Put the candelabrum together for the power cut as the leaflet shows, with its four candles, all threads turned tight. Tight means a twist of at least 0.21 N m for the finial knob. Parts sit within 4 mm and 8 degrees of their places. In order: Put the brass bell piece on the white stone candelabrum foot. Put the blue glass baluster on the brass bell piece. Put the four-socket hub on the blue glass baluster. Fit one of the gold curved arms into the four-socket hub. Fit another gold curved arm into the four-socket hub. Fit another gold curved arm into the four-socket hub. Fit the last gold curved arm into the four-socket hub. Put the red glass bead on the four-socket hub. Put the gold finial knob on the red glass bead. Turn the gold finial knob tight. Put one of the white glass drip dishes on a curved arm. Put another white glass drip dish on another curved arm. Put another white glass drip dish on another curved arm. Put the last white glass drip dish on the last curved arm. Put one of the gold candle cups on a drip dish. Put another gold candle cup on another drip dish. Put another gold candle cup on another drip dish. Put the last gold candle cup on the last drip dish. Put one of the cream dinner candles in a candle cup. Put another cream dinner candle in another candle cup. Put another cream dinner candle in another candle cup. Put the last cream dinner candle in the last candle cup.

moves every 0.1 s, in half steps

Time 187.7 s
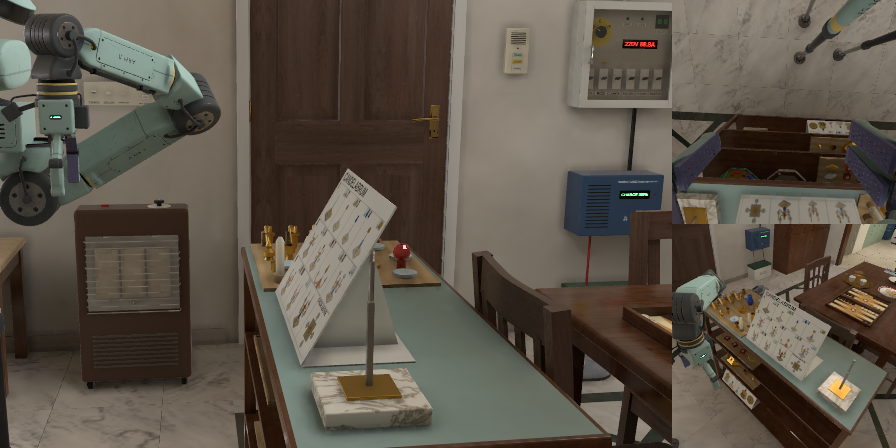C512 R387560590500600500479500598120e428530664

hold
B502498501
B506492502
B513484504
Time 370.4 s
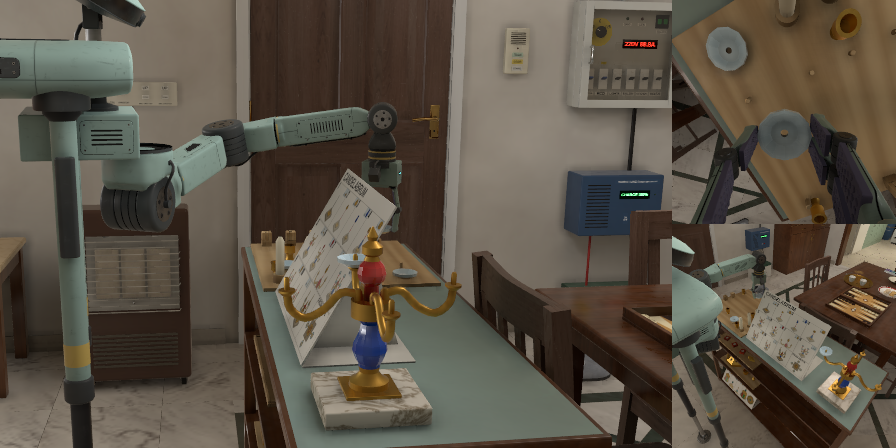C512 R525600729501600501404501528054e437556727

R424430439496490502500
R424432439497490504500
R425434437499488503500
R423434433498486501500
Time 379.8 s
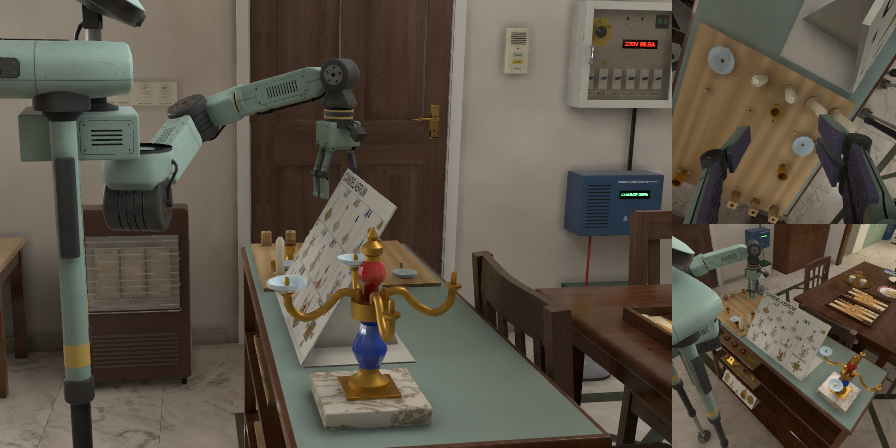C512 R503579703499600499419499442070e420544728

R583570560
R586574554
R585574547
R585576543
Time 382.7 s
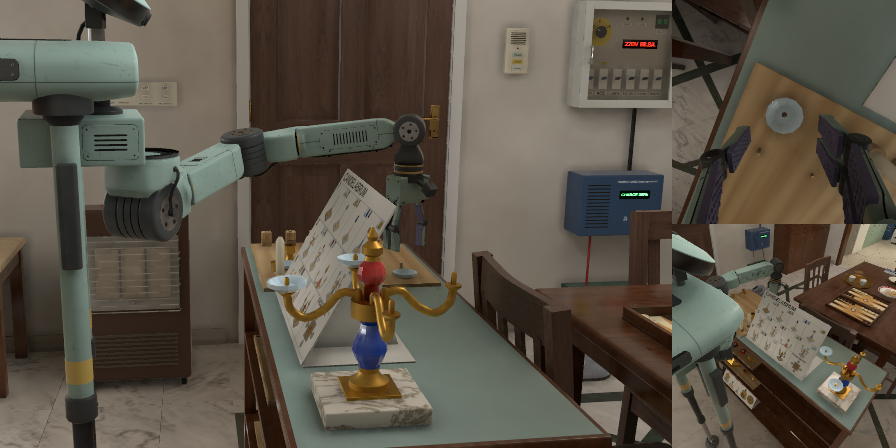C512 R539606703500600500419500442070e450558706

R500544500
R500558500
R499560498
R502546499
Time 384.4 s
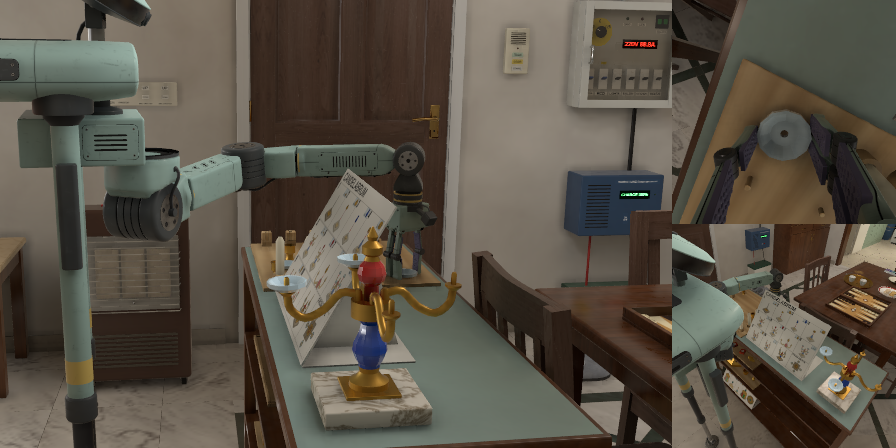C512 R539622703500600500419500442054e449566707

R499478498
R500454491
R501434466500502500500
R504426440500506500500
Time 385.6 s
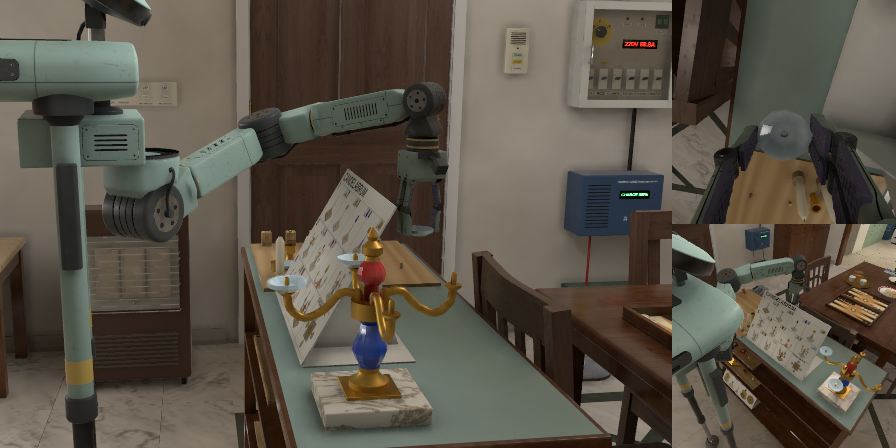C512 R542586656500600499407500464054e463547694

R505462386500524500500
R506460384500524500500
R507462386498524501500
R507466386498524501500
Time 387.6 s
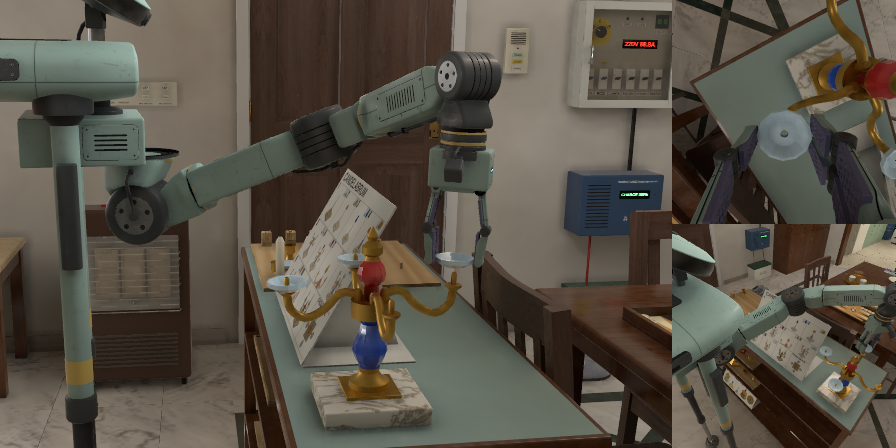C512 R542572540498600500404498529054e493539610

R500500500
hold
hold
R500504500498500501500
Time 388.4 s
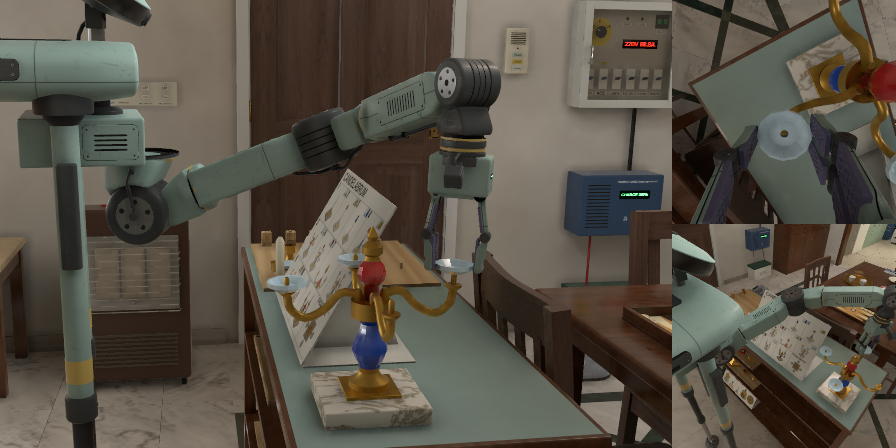C512 R542574540498600499404498529054e494541611

R500510500
R500510500
R500510500
R500510500
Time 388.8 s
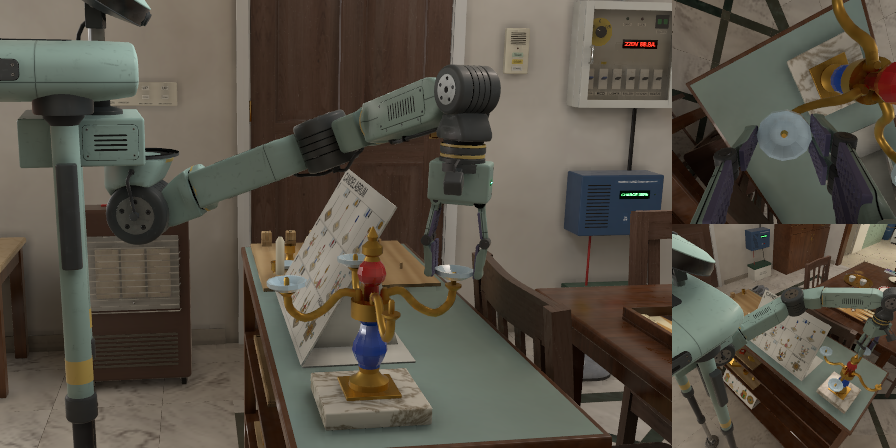C512 R542576540498600499404498529054e495542612

R500510500
R500510500
R500510500
R500506500
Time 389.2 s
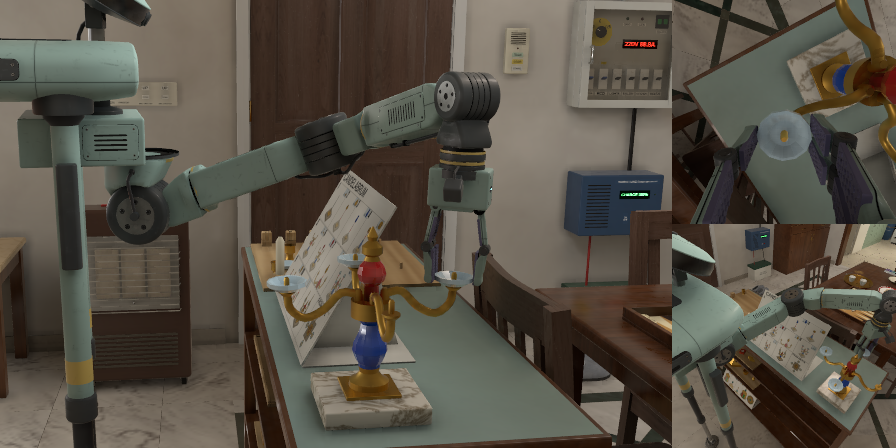C512 R542579540498600499404498529054e495543613

hold
hold
R500500500500500500516
hold
hold
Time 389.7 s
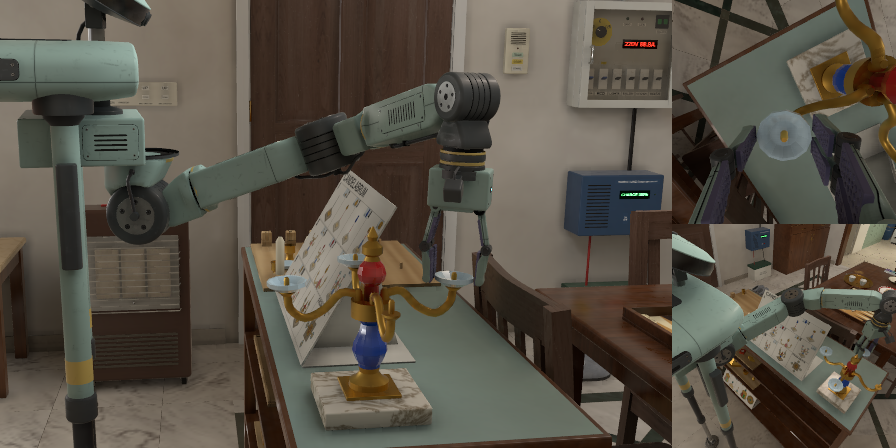C512 R542579540497600499404498529062e495543613

hold
hold
hold
R498490501
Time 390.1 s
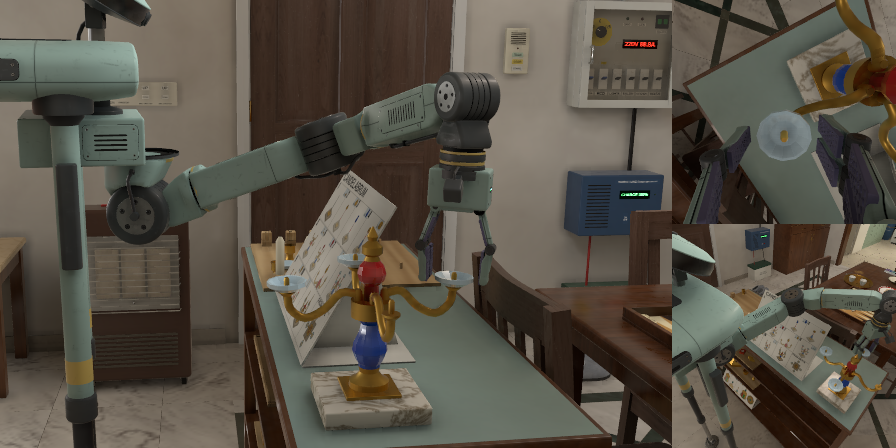C512 R542579540497600499404498529070e495543613

R498470501
R486452511500498500500
R463444529500496500500
R444438549499490498500
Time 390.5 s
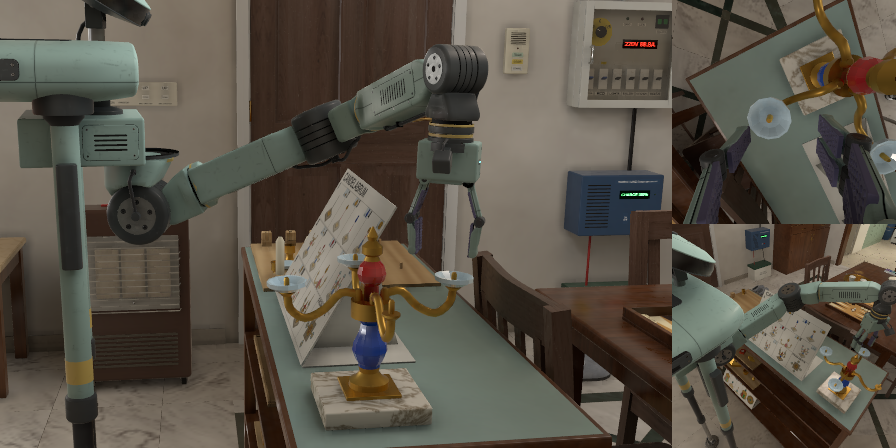C512 R536568544498600498404499527070e494538616

R430438563500484500500
R421440572501478502500
R420446574501476502500
R422454582501472502500
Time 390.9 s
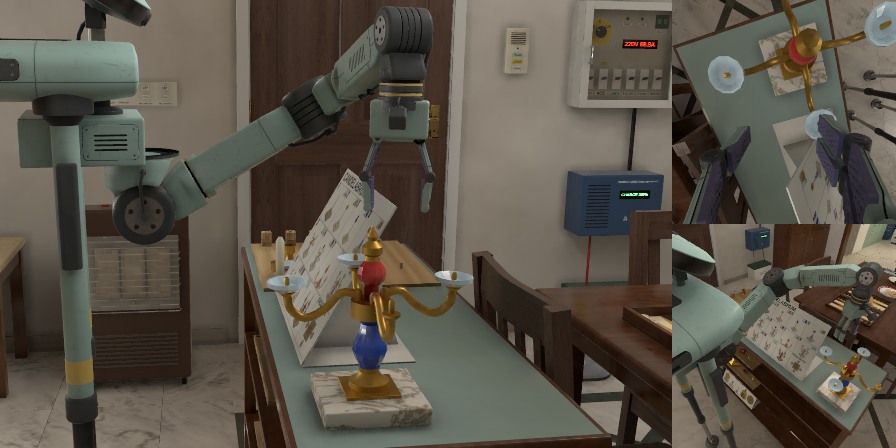C512 R520555560500600498401500510070e489529636

R425462588501470502500
R429476597502466504500
R437492604502464504500
R448504612501462502500
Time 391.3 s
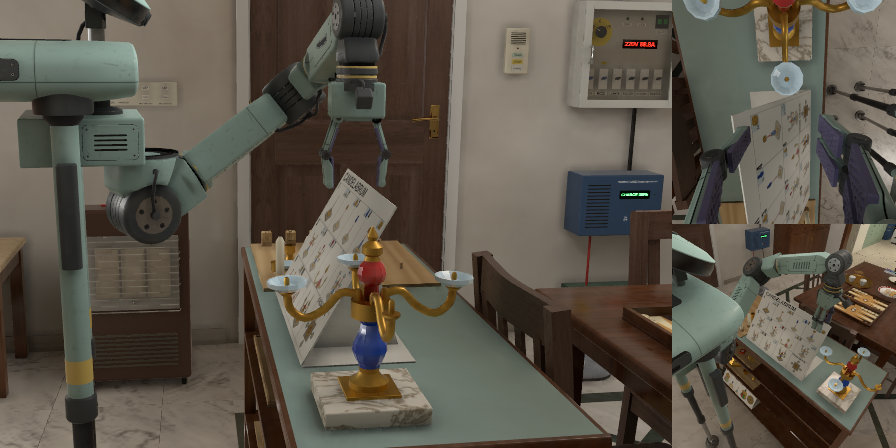C512 R505551581500600498401500485070e479524658

R458514616501462502500
R464520618502460504500
R467522616502460504500
R472522616501458502500
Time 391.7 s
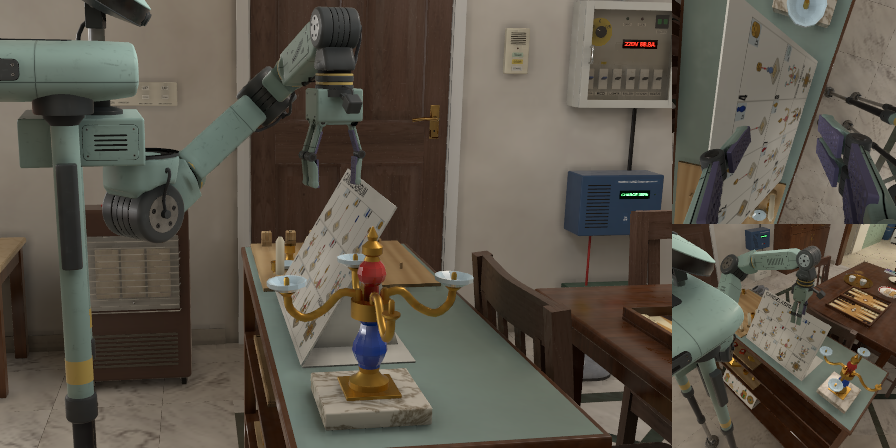C512 R498555603501600498409500460070e464527682

R473524618501458502500
R473526618502458504500
R474528615502458504500
R474530615503458501500
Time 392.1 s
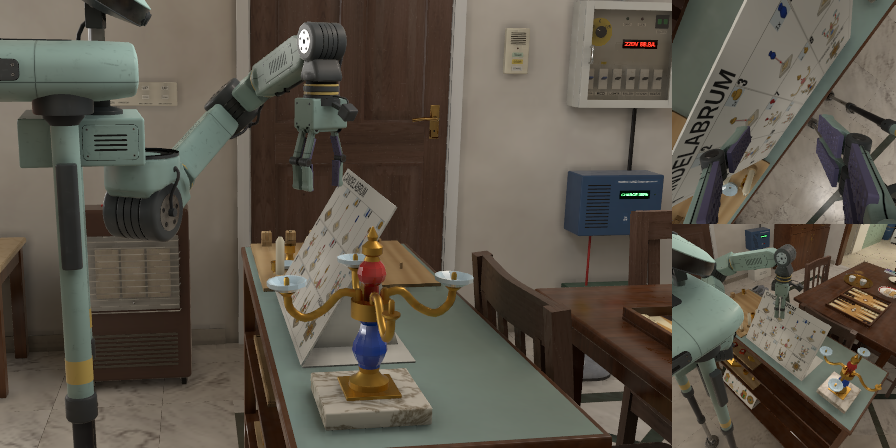C512 R491562632500600498429499430070e445534699

R471534619503456501500
R473532613501458502500e390524540
R475532614501460502500e383512526
R475532617503462501500e394520520
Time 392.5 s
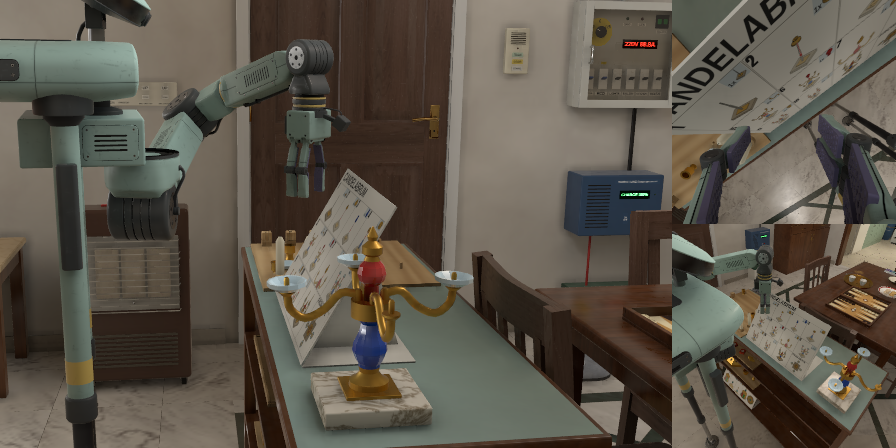C512 R485569658500600499454499411070e421540708

R475530617503464501500e396508506
R478532615503464501500e403502498
R478534615502466499500e422518500
R480542610502470499500e428510495
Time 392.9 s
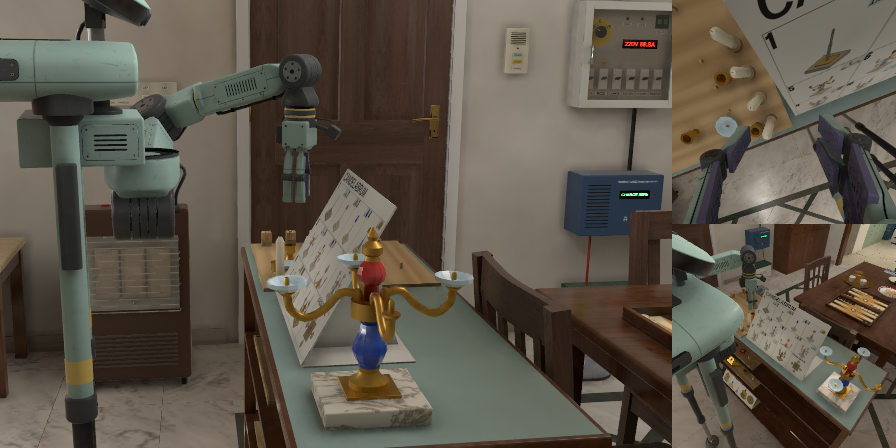C512 R480576683500600499479499402070e400543709

R480550610503472501500e435502489
R480560605503474501500e448516494
R479570599502476499500
R482576591502482499500
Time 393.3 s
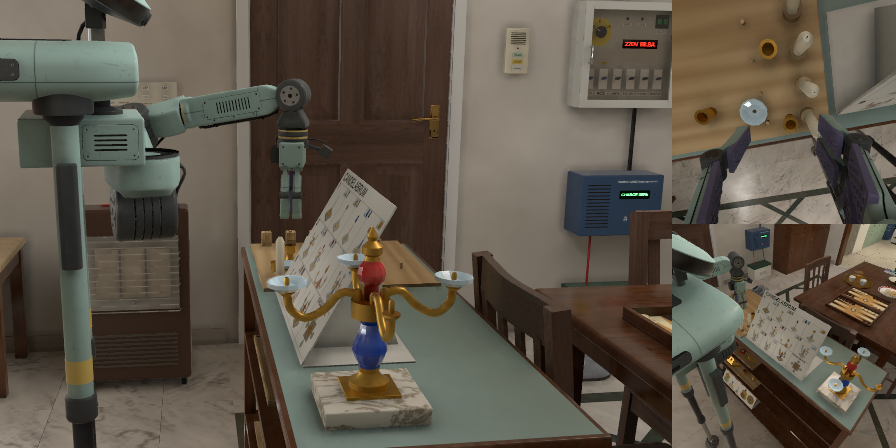C512 R476590705500600500498500400070e388547708

R484580581502488499500
R487574564502492499500
R491560540
R496538520
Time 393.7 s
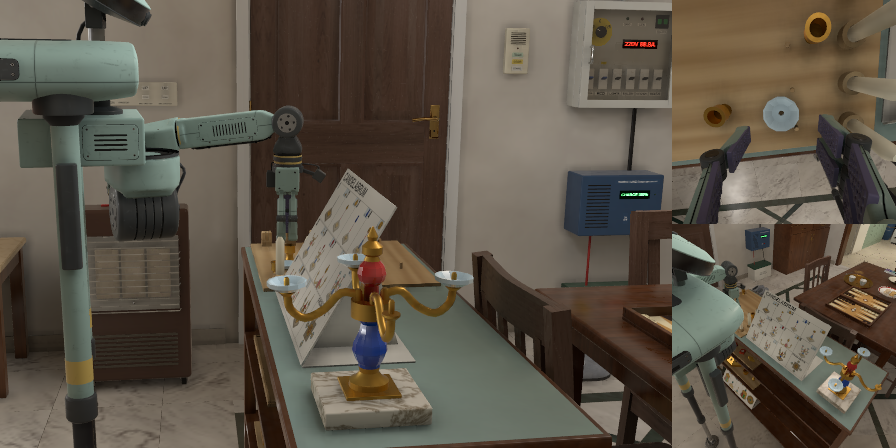C512 R473605717500600500503500400070e384556709

R502518508
hold
hold
hold
R500520500
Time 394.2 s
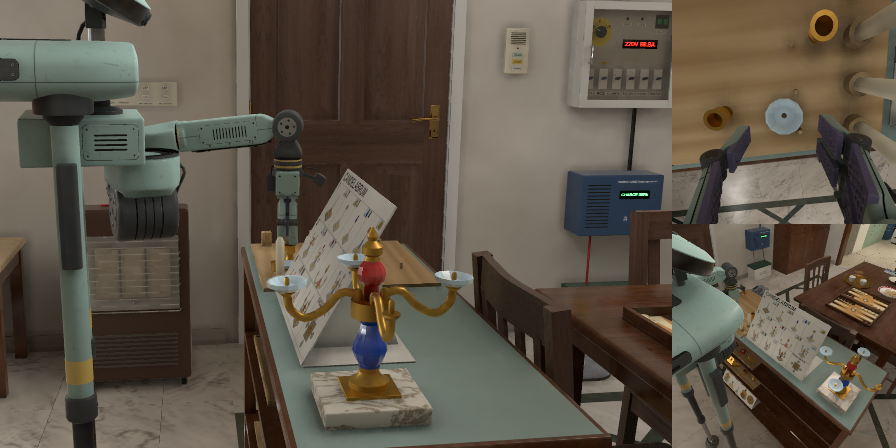C512 R473606718500600500503500400070e384558710

R500544500
R500558500
R500560500
R500546500
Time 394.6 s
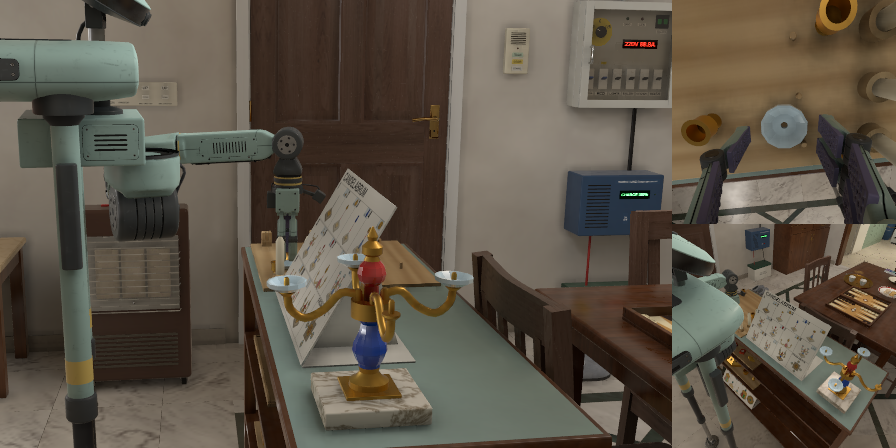C512 R473617718500600500503500400070e383563710

R500530500
R500514500
hold
hold
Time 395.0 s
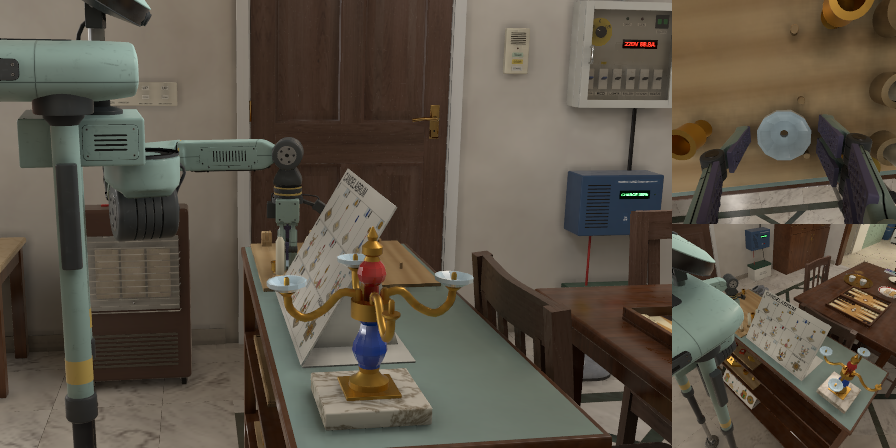C512 R473622718500600500503500400070e383565710

hold
R500498500500500500476
hold
R500500500
hold
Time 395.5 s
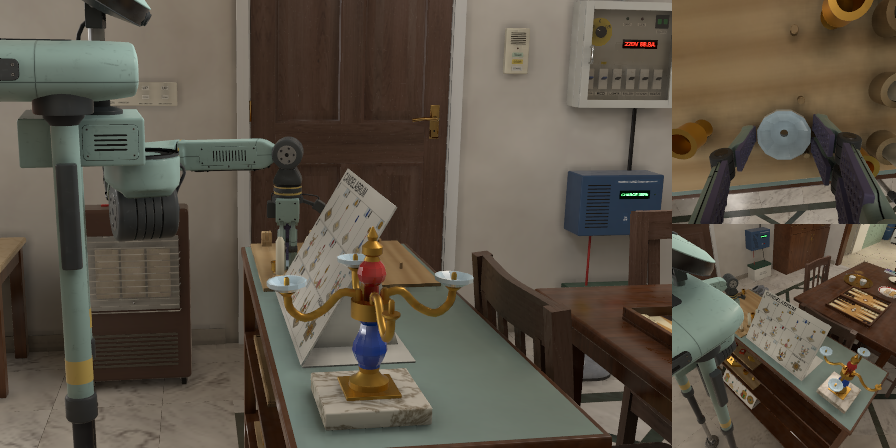C512 R473621718500600500503500400055e383565710

hold
hold
hold
hold
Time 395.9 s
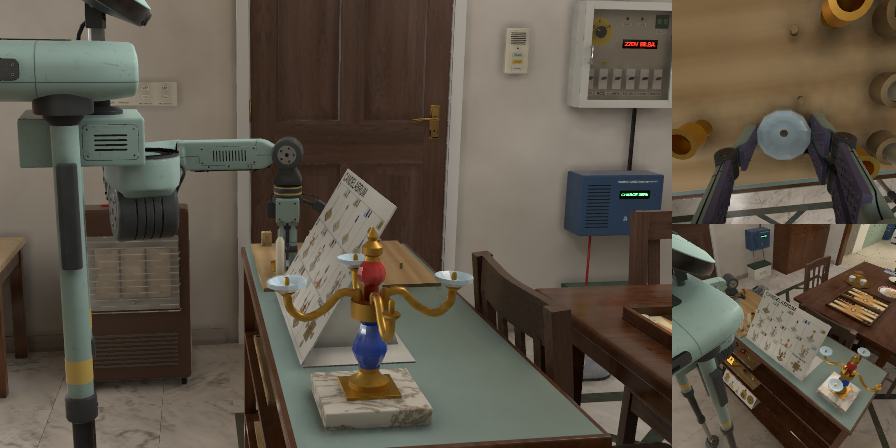C512 R473621718500600500503500400054e383565710

R500486500500500500490
R501462497
R503432488
R505408473
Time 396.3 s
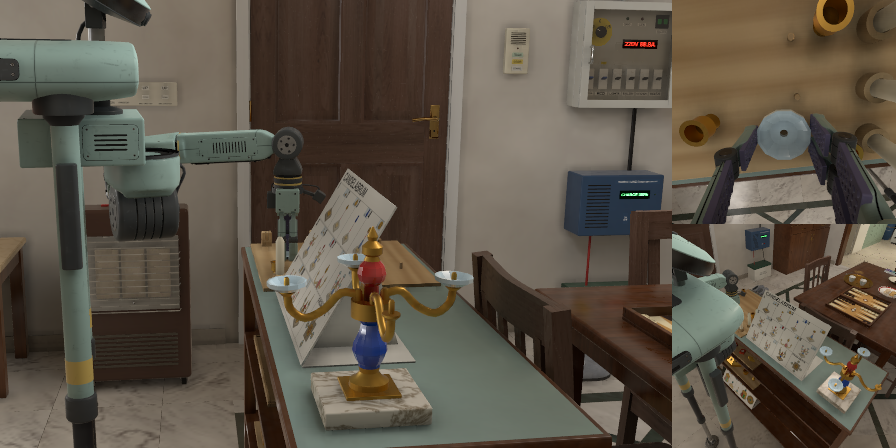C512 R473613717500600500503500400053e383561710

R509394458500496500500
R510394444498494501500
R513404431499494503500
R513414418499494503500
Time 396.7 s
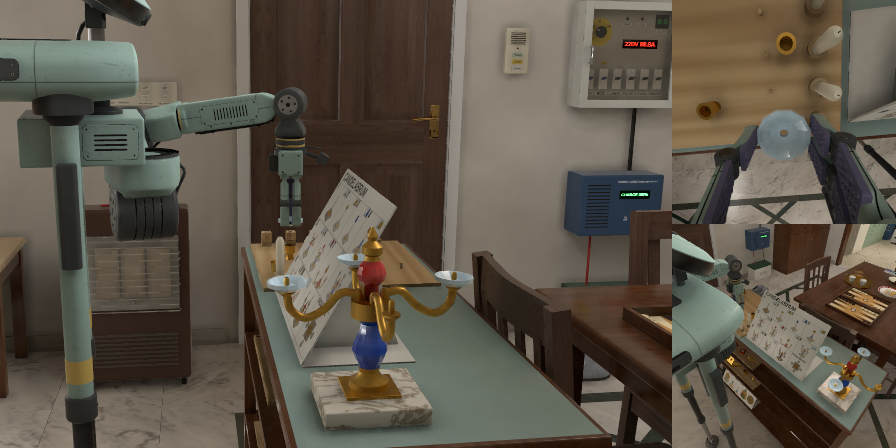C512 R475591705500600501506501400053e387548708

R516424405500492500500
R517436398500492500500e535454490
R518446391498492501500e549474501
R521454388498490501500e568494511
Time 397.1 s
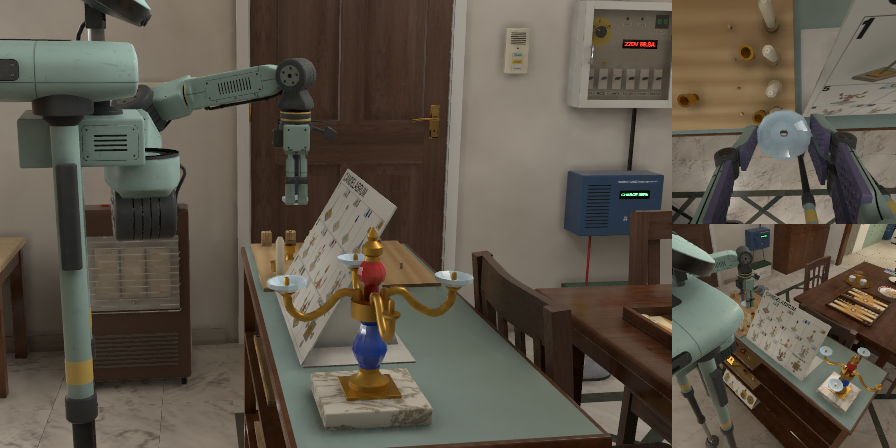C512 R479576683500600502512502401053e395538706

R526460385498490501500e580490508
R530466383498490501500e589480499
R531470385500488500500e590472489
R533474384499488498500e594472483
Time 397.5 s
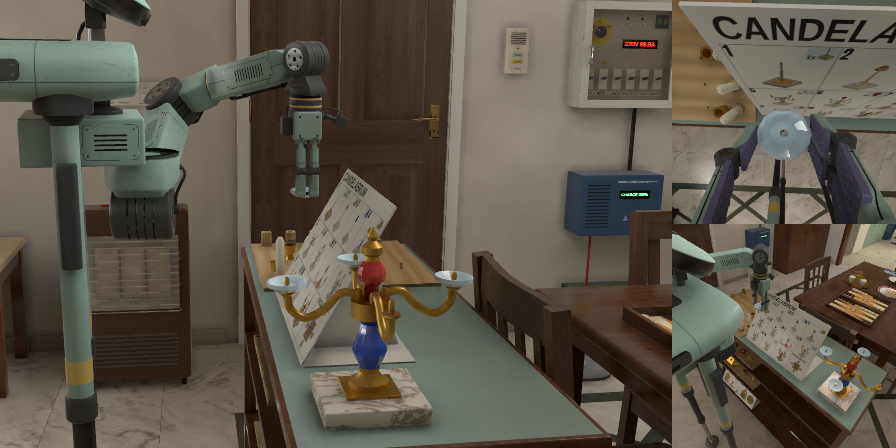C512 R485568658500600502520502402053e414533705

R532476382497488499500e599472474
R531478385497488499500e608482470
R528480380500488500500e619490462
R523482378500490500500e621494452
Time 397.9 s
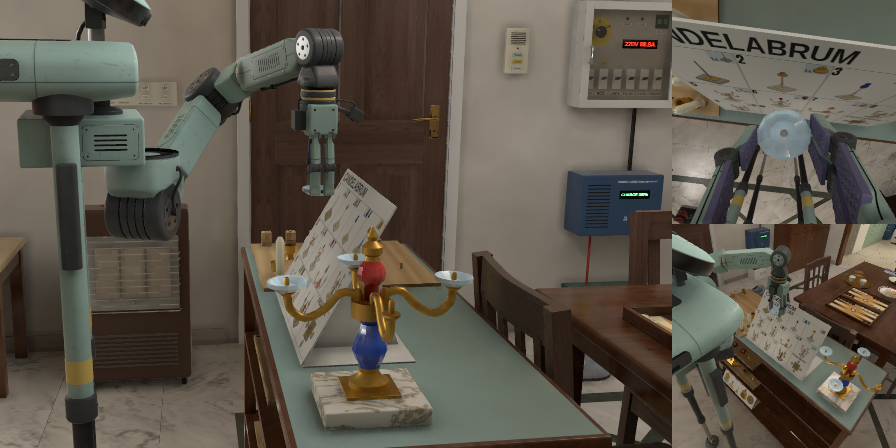C512 R491563632500600502529502404053e438528698

R516484381499490498500e612496446
R511484381497488499500e607498437
R507486381497488499500e604500425
R502488377499488498500e596496413
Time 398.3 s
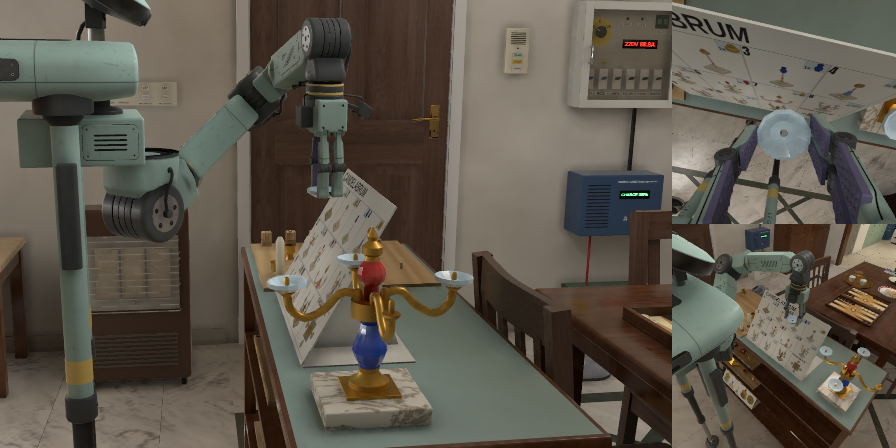C512 R494559606500600502537502407053e462527683

R499488378500488500500e585496405
R497486379500490500500e578500400
R494486378497490499500e572504392
R494488378497490499500e556498391
